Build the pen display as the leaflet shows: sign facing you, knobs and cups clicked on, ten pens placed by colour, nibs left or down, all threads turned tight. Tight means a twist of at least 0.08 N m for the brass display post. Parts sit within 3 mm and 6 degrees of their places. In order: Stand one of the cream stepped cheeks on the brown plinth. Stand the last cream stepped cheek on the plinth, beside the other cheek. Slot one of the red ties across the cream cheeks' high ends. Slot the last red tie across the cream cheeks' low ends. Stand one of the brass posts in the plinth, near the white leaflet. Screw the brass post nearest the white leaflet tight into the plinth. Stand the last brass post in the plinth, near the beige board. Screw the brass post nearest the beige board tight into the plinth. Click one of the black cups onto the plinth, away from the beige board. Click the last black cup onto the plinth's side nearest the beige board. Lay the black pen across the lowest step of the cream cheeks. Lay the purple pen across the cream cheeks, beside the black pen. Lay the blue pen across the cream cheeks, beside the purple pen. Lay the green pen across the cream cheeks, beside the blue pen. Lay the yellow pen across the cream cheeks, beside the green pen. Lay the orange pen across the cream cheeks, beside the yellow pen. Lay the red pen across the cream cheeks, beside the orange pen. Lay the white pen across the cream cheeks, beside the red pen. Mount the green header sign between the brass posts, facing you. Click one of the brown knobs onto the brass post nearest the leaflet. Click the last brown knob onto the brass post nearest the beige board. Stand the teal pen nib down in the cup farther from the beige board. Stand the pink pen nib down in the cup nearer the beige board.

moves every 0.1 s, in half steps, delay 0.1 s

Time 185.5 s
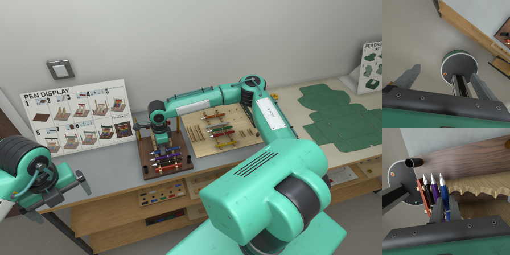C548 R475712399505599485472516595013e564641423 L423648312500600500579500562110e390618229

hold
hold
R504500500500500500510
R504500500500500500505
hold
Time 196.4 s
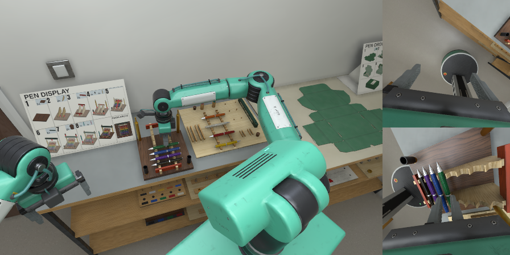C548 R480702405502599486491515598018e570637424 L423648312500600500579500562110e390619229

R562496512502574500500e574490501 L504498500
R562500512502574500500
R562502512502572498500
R563504514502572498500
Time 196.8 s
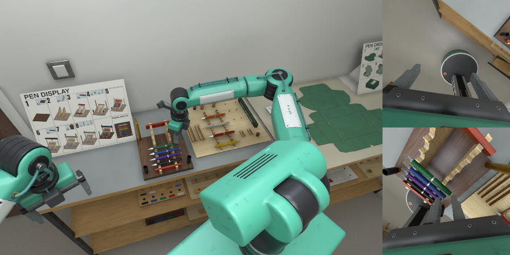C548 R493702408495599489542512590022e586634424 L423648312500600500579500562110e390619229

R563506514502574498500e564496492
R562506512502574496500
R562506512502572496500
R564508512502572496500
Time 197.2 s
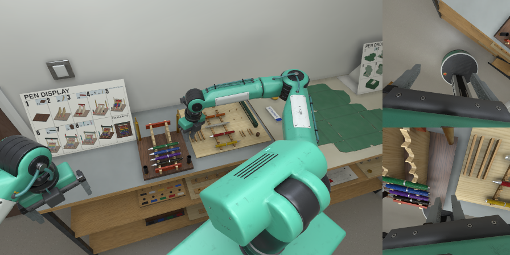C548 R506703411493600494582509556022e601634423 L423648312500600500579500562110e390619229

R564508512502574496500
R564508512502572496500e553502484
R564510512500572496500e551500482
R564510512500574496500
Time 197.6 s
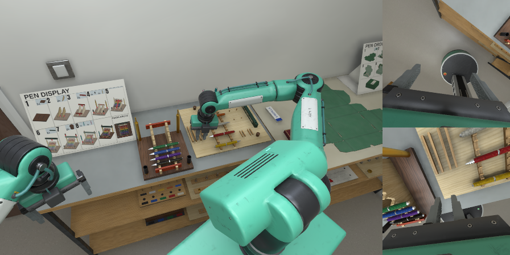C548 R519705414494600500600507507022e613635420 L423648313500600500579500562110e390619229

R564512510500574496500
R564512510500574496500
R564514510498572496500
R564514510498572496500
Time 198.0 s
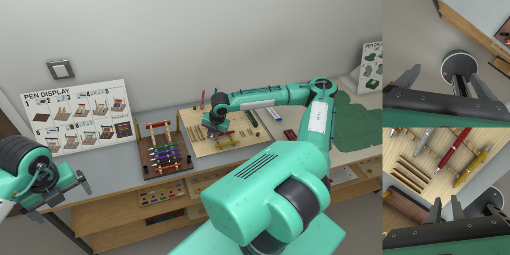C548 R533708417497600502589504454022e625637415 L423648313500600500579500562110e390619229

R564516510498572496500e549510474
R562520510498572498500e547508472
R556520508498566498500
R550522506498558498500
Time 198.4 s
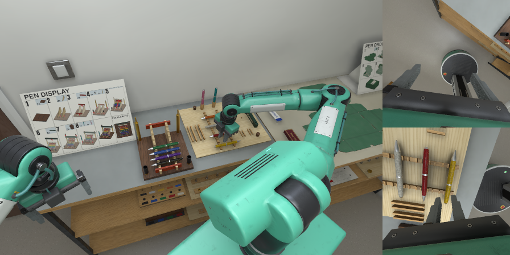C548 R546712419499600501554501416022e636640409 L423648313500600500579500562110e390619229

R538524505498542498500
R522528503498526500500
R510522502500512500500
hold
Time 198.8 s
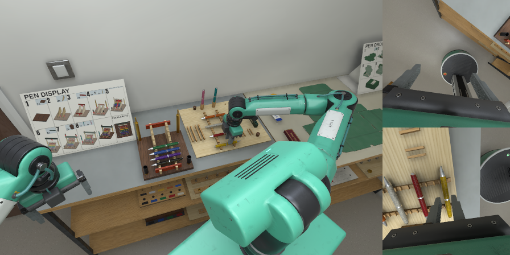C548 R552717420500600500529500404022e642643405 L423648313500600500579500562110e390619229

hold
hold
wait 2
R498498496
hold
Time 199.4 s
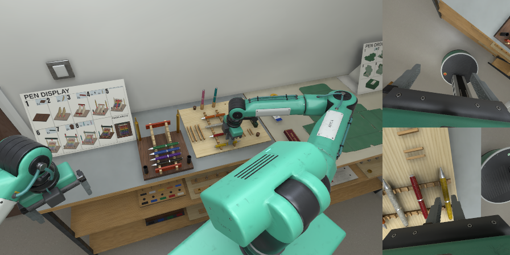C548 R552718420500600500529500404022e642643405 L423648313500600500579500562110e390619229

hold
hold
R502510498
R502522500
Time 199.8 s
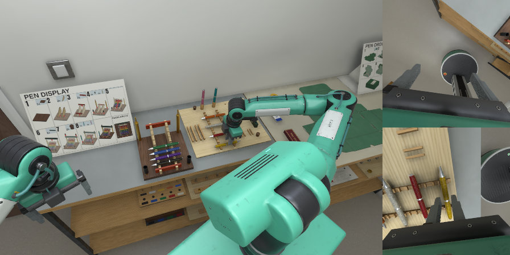C548 R552718420500600500529500404022e642643406 L423648313500600500579500562110e390619229

R502526500
R502520498
R500512498
R500508498500502500487
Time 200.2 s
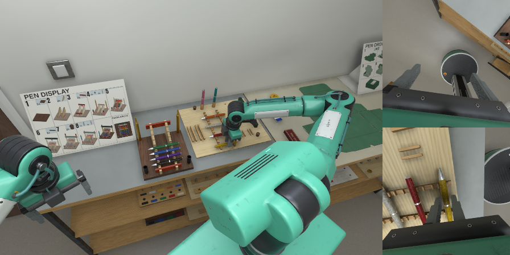C548 R552722420501600500529500404022e641644406 L423648313500600500579500562110e390619229

hold
hold
hold
R500494498500498500500
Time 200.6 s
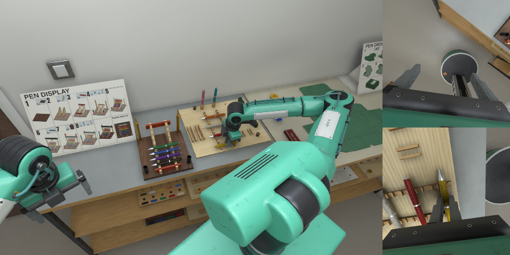C548 R552724420501600500528500404013e641644406 L423648313500600500579500562110e390619229

R498476498500494500496
R490454496500486500504
R470446495502464502500e475480515
R448450492502442502500
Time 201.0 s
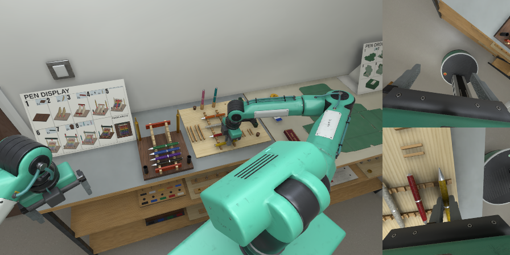C548 R551720420500600500533500406013e641643406 L423648313500600500579500562110e390619229

R436458492504430502500
R436466492504428502500
R438468492502428502500
R436470490502426504500e441480528
